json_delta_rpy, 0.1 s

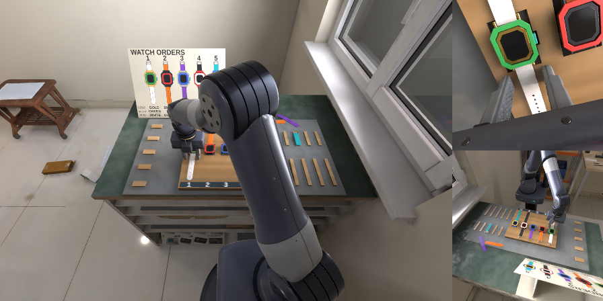R 474 287 901, -1 -1 -100, -1 -100 1, 38. Base. Head 0 52. Camera 16 155 1522, 62 0 -79, 0 -100 0

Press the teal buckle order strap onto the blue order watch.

{"arm": {"position": {"x": 1.8, "y": -7.1, "z": 10.2}}}
